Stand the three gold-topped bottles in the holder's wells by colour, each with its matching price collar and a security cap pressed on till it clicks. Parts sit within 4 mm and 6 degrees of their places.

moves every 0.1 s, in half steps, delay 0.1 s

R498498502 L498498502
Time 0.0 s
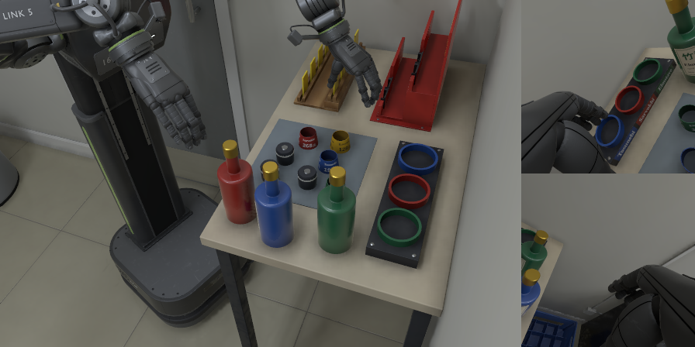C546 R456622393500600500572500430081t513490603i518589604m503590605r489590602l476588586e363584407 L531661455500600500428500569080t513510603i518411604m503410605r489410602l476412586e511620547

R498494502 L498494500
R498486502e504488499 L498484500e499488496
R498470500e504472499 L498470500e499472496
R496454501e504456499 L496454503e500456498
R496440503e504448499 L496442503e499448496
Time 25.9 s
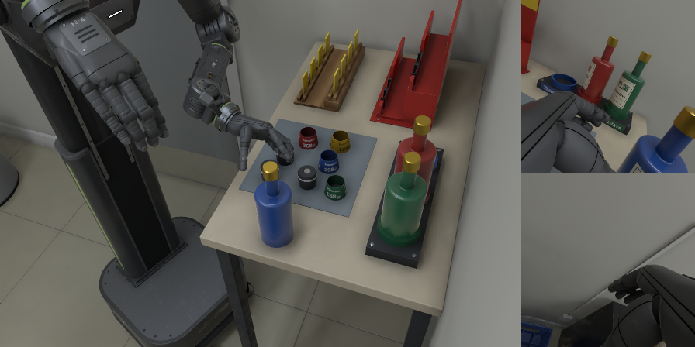C546 R455586355500600500572500430081t513490603i518589604m503590605r489590602l476588586e362548369 L485674421521543412403500477080t512509604i517416606m503413605r489412602l477416588e457659529

hold
hold
L503504492
L505510479
L510520458
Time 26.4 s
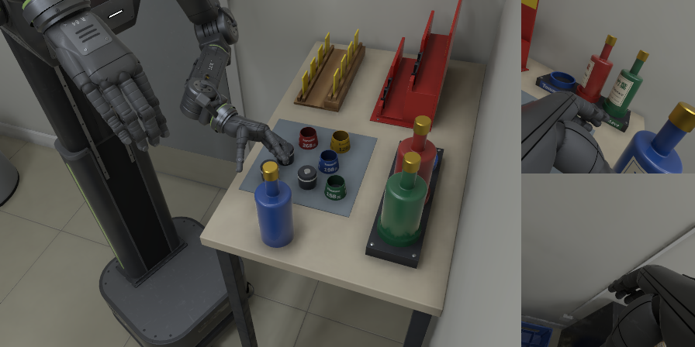C546 R455586355500600500572500430081t513490603i518589604m503590605r489590602l476588586e362548369 L484674420520542412402500478080t512509604i517416606m503413605r489412602l477416588e456660528

L514528441
L516534431
L514534431e504506429
L512528442
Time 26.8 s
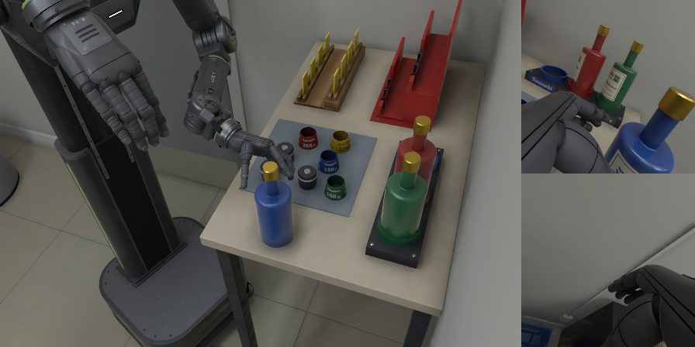C546 R455586355500600500572500430081t513490603i518589604m503590605r489590602l476588586e362548369 L486679411520542412402500478080t512509604i517416606m503413605r489412602l477416588e455662519

L508520458
L505510477
hold
L500500498
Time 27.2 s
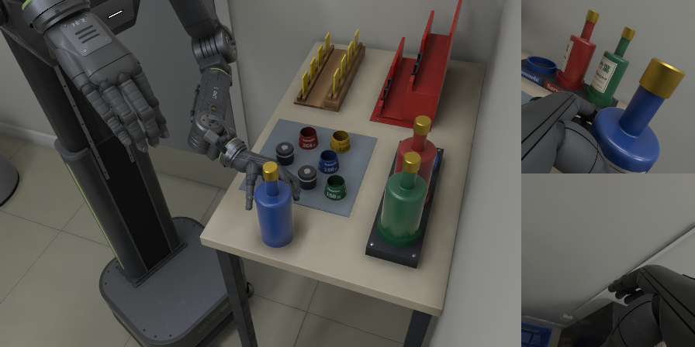C546 R455586354500600500572500430081t513490603i518589604m503590605r489590602l476588586e362548369 L488683402520542412403500478080t512509604i517415605m503413605r489412602l477416588e455662511

Lt500497501i500498500m500502500r500503500l500503502
Lt500495501m500505500r500505500l500505503
Lr500505500
Lt500495500m500505500r500505500l500504502
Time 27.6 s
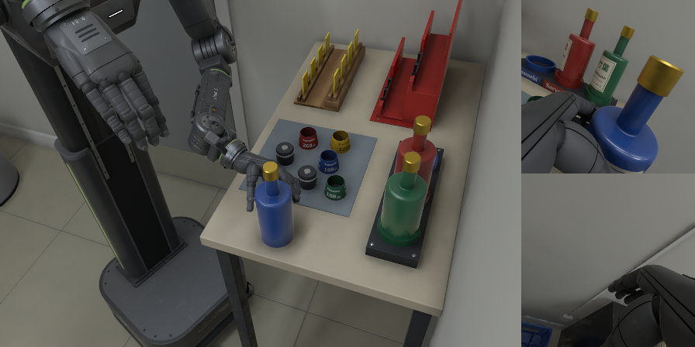C546 R455586355500600500572500430081t513490603i518589604m503590605r489590602l476588586e362548369 L488683402520542412402500478080t512506605i517413605m503415605r489415602l477419589e455662510

Lm500505500r500505500l500505501
Lt500497500m500505500r500505500l499505501
Lt500496500m500499500r500505500l500506500
Lt500499500i500501501m500500499r500502500
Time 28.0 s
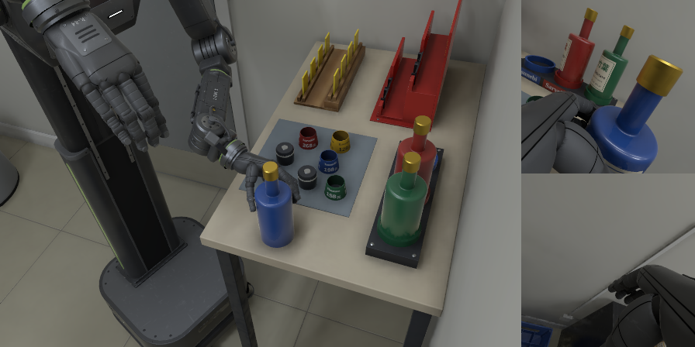C546 R455586355500600500572500430081t513490603i518589604m503590605r489590602l476588586e362548369 L488683402520542412402500478073t513502605i517413605m503419605r489421602l477426592e455662510

Lt500484501i500511503m500505500r500502500l500493499
Lt502467498i500520503m500510500r500505500
L498496502t503454491i500525502m500514499r500507500
L498488502i500522501m500512499
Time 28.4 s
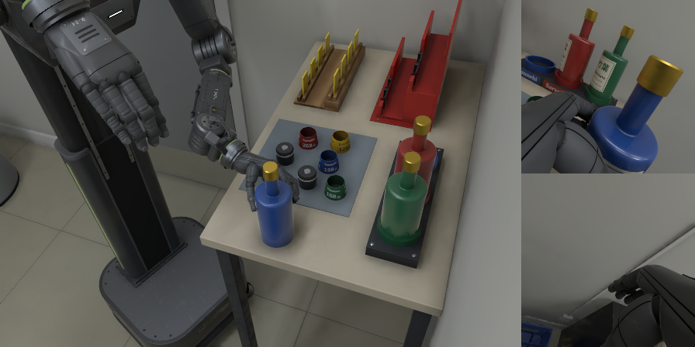C546 R455586355500600500572500430081t513490603i518589604m503590605r489590602l476588586e362548369 L488683402520542412402500478069t513500605i517417606m503420605r489422602l477422591e455662510

L498472502t503454491i500520501r500501500
L503442506500498500500i500518501
L512416512t506456491m501513499r501508501e521494505
L537414533500496498500e537488519
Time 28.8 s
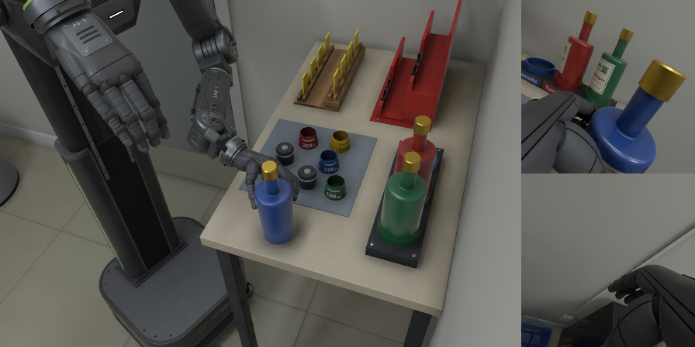C546 R455586354500600500572501430081t513490603i518589604m503590605r489590602l476588586e362548369 L489680402520543412403500478065t509498605i517420606m503419605r489420602l477422591e456662510

L564422555500494498500e550480537
L589446572e554474555
L602466578498494500500e555468563
L606484580t507457491e554464567
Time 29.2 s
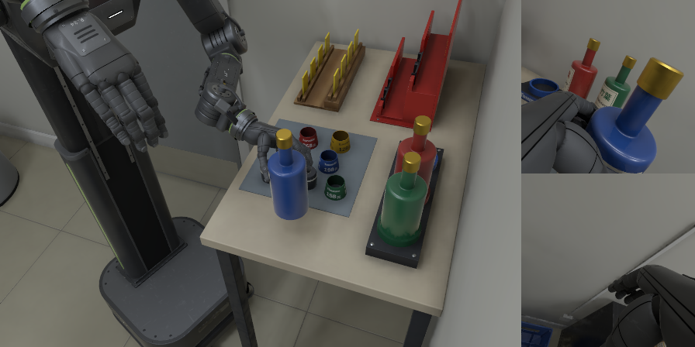C546 R455586354500600500572500430081t513490603i518589604m503590605r489590602l476588586e362548369 L500667411523543413403500475065t511498605i517420606m503419605r489421602l477422591e465658519

L608488580500494500500e551460563
L608490578500494498500e549458560
L610490575e546456554
L611492571500494498500e543456546
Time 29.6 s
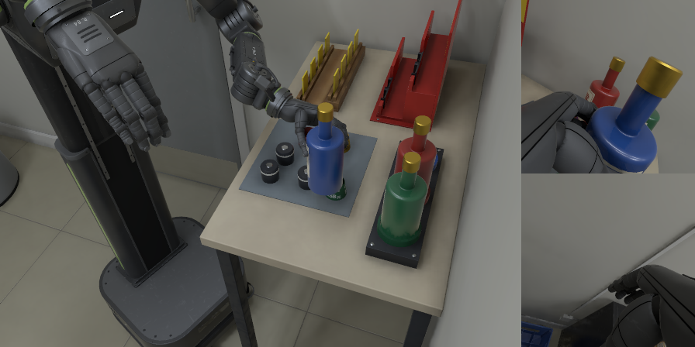C546 R455586355500600500572500430081t513490603i518589604m503590605r489590602l476588586e362548369 L517666422525543413404500472065t512498605i517420606m503419605r489421602l477422591e471653528

L613492569e542456537
L616492564500494500500e540456527
L617494558500494500500e541460516
L620494552500494500500e540464500
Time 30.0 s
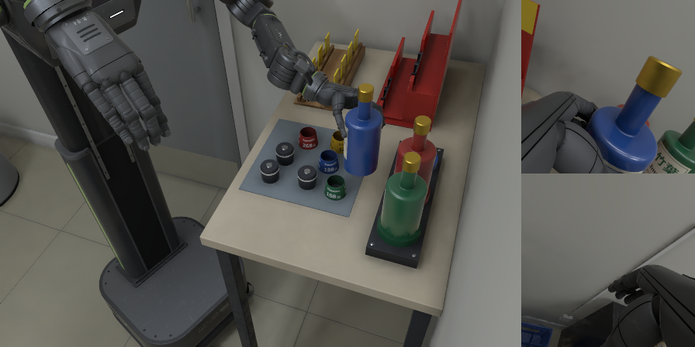C546 R455586355500600500572500430081t513490603i518589604m503590605r489590602l476588586e362548369 L537666433527542414405500470065t512498605i517420606m503419605r489422602l477422591e478645535

L621496543500494498500e540470486
L615500530500494498500e536478471
L602506518e533486459
L570514508502496500500e520496459
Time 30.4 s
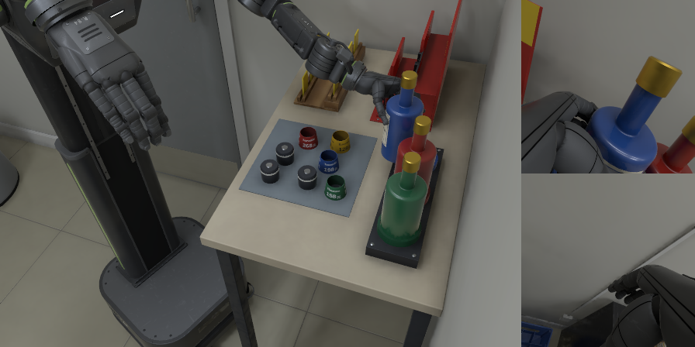C546 R455586355500600500572500430081t513490603i518589604m503590605r489590602l476588586e362548369 L558666441529542414405500467065t512498605i517420606m503419605r489422602l477422591e485640535

L537520503e509504466
L510514501e501508480
Le500506488
L494496501
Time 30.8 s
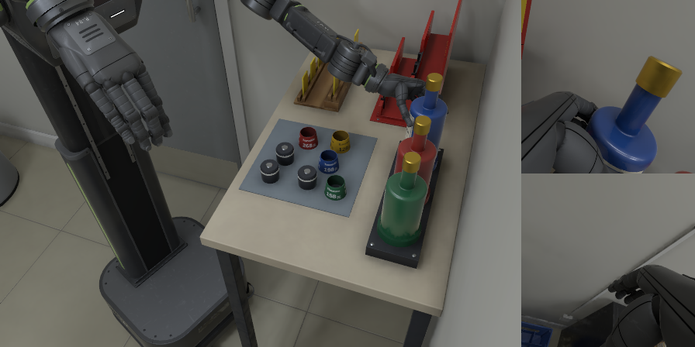C546 R455586355500600500572500430081t513490603i518589604m503590605r489590602l476588586e361548369 L569670442531543415406500466065t512498605i517420606m503419605r489422602l477422591e487640530

hold
hold
hold
hold
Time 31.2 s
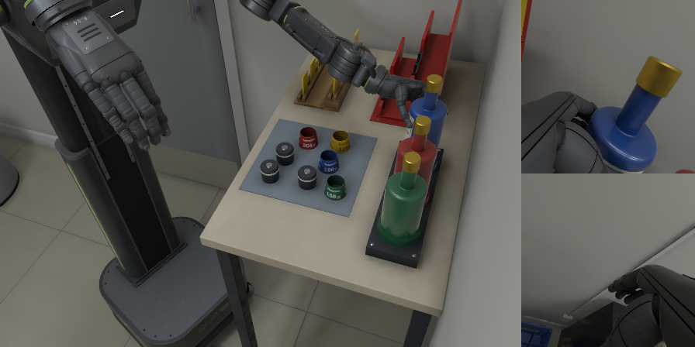C546 R455586355500600500572500430081t513490603i518589604m503590605r489590602l476588586e361548369 L568670442531543415406500466065t512498605i517420606m503419605r489422602l477422591e487640529

L494492501
L492490501
L492490501
L492490501t506457491i500517502m500514500
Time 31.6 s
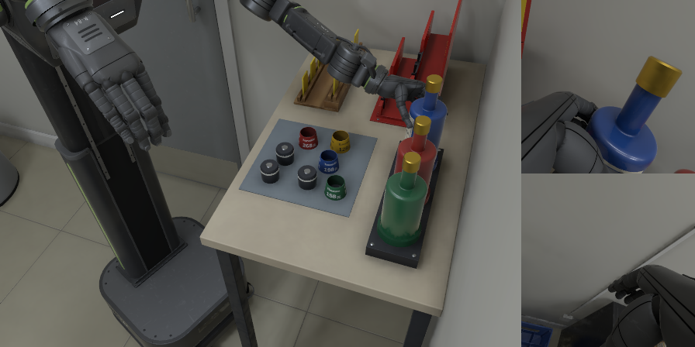C546 R455586355500600500572500430081t513490603i518589604m503590605r489590602l476588586e361548369 L568670441531543415406500466065t512498605i517420606m503419605r489422602l477422591e487640530

hold
hold
hold
L496494501
L496498501
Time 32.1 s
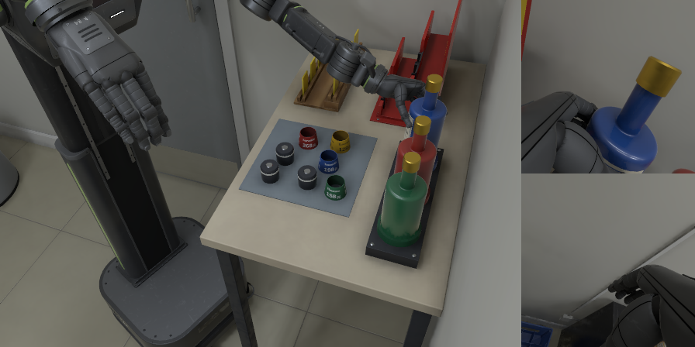C546 R455586355500600500572500430081t513490603i518589604m503590605r489590602l476588586e361548369 L568670441531543415406500466066t513498605i516419606m502420605r489422602l477422591e487640530

L498502500
L496504501
L496506501
L496508501
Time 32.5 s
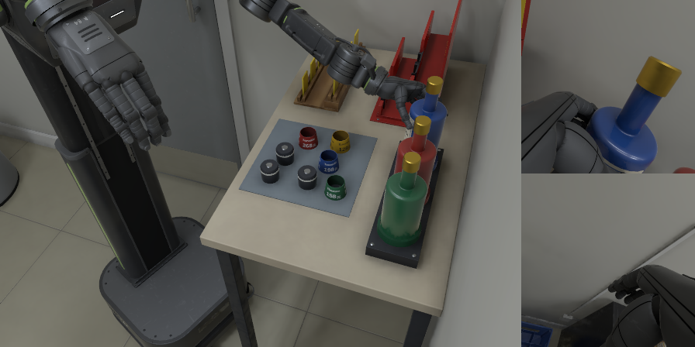C546 R455586355500600500572500430081t513490603i518589604m503590605r489590602l476588586e361548369 L568671441531543415406500466066t513498605i516419606m502420605r489422602l477422591e487641529

L496508503
L494508503
L494508503t504457491
L494508501
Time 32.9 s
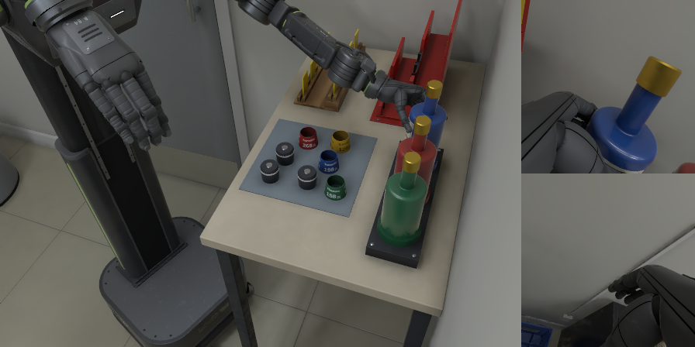C546 R455586355500600500572500430081t513490603i518589604m503590605r489590602l476588586e361548369 L568673441531543415406500466066t513498605i516419606m502420605r489422602l477422591e486642528

L494506501
L496504501e501502490
L496502503e501502492
Li501517501e503500493
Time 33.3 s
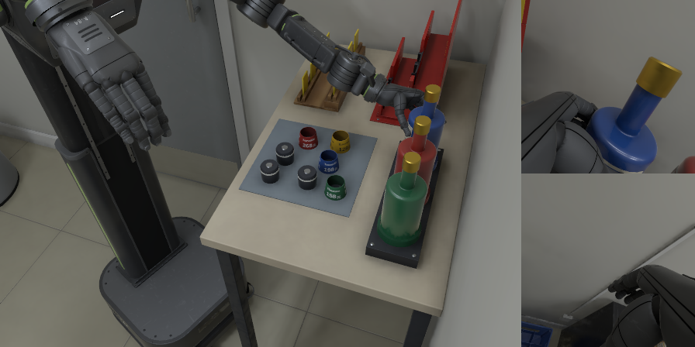C546 R455586355500600500572500430081t513490603i518589604m503590605r489590602l476588586e361548369 L568676441531543415406500466066t512498605i516419606m502420605r489422602l477422591e485643527

hold
L496498501
hold
hold
L498494500t502463495i501513502m501512500r500506500
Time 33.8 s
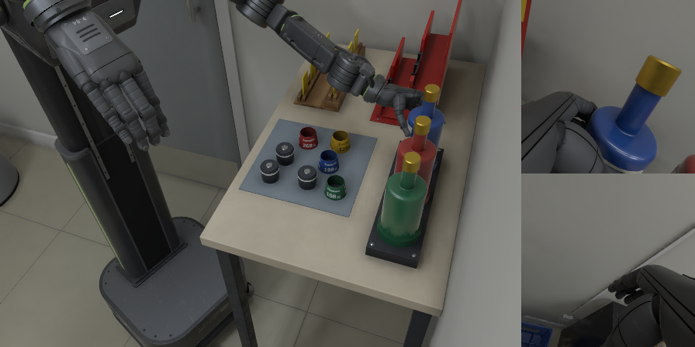C546 R455586355500600500572500430081t513490603i518589604m503590605r489590602l476588586e362548369 L568676441531543415406500466065t513498605i517420606m503420605r489422602l477422591e485643527

L498496500t501484500i500505501m500505500r500503500
Lt500501500i499500500m499500500r500499500l500499500
Li500499500m500499500
Lt500501500m500498500r500498500l500498499
Lt501501500i501499500m500497500r500497500l500497499
L493494509t501502500i500498499m500496500r500496500l500496498
L487490524t501502500i500498499
L479478549e496482555
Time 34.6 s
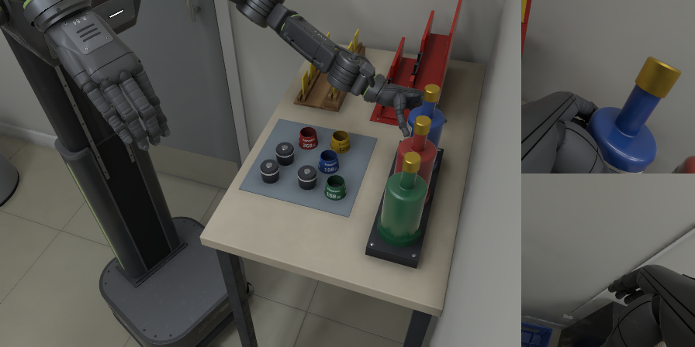C546 R455586355500600500572500430081t513490603i518589604m503590605r489590602l476588586e362548369 L568676442531543415406500466073t513502605i517416606m502416605r489418602l477419589e485643527

L469468569t500503500i501498500m501498500r500496500l499494497e493470580
L456470573508502501500t500504500r501496500l499494497e499456589
L444478561517504504500t500504499l499494497e504446582
L436496531529508506500
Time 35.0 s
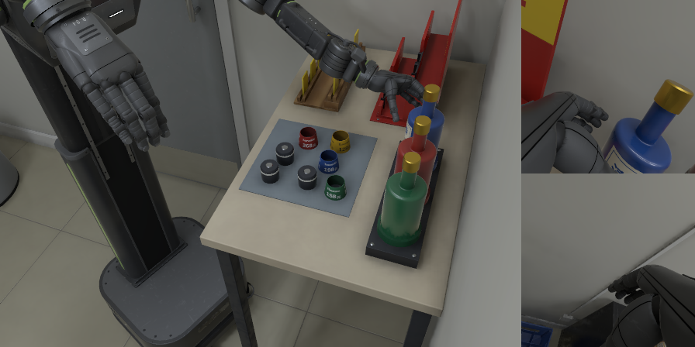C546 R455586355500600500572500430081t513490603i518589604m503590605r489590602l476588586e362548369 L564672451531544416406500466080t513505605i517413605m503413605r489414602l477417588e484639539

L434512503537510507500
L437522483542512508500t500501500
L438524473544512510500
L439524468544512510500
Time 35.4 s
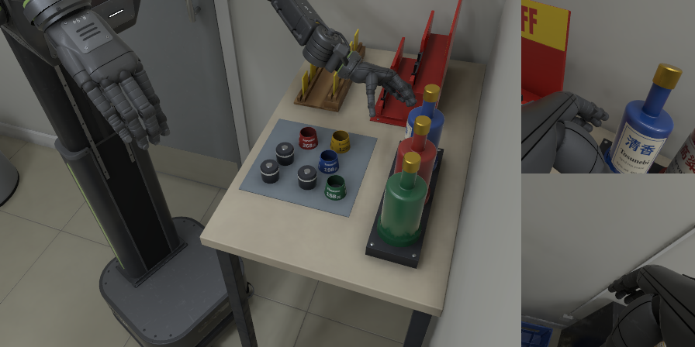C546 R455586355500600500572500430081t513490603i518589604m503590605r489590602l476588586e362548369 L553673454526560424405503470080t513508604i517414605m503413605r490413602l477415587e486631546

L440524464544512510500
L442524460544512510500
L445524455544512508500
L447524451544512508500
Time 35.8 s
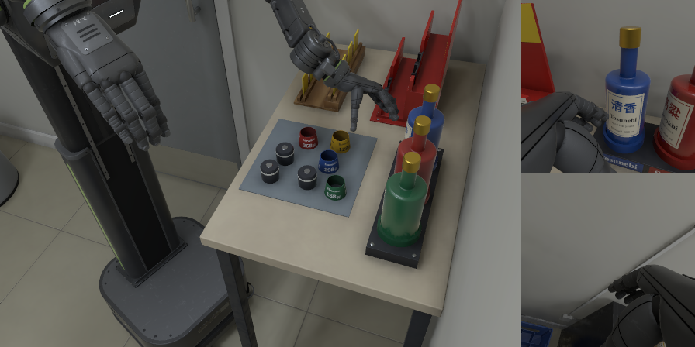C546 R455586355500600500572500430081t513490603i518589604m503590605r489590602l476588586e362548369 L543678449517579441403504478080t513508604i517414605m503413605r490413602l477415587e489632541

L448524449544510508500e513522423
L448524447544510510500
L448524447542510510500
L450522447538510509500e514508413
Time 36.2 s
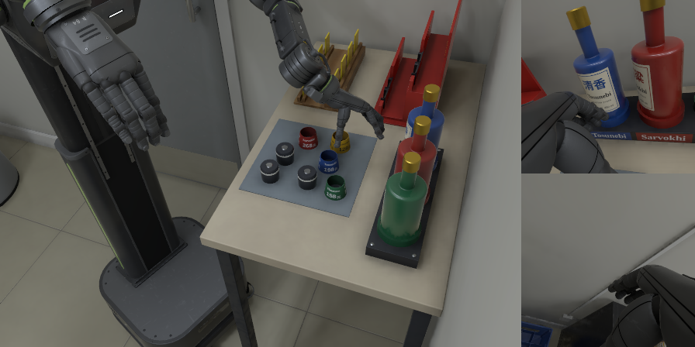C546 R455586355500600500572500430081t513490603i518589604m503590605r489590602l476588586e362548369 L534683441510592462401505485080t513508604i517414605m503413605r490413602l477415587e491636528

L452520448533510507500e546458411
L459520453531510508500e571408403
L466520460533508507500e571386391
L473518469533506505500e549400390
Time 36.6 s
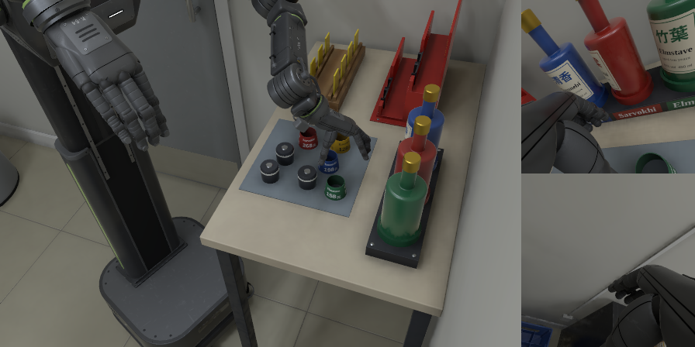C546 R455586355500600500572500430081t513490603i518589604m503590605r489590602l476588586e362548369 L525688432503598482400502492080t513508604i517414605m503413605r490413602l477415587e497631513

L480510477527504504500e525430410
L486506484519502503500e509460438
Le501482465
L496500499
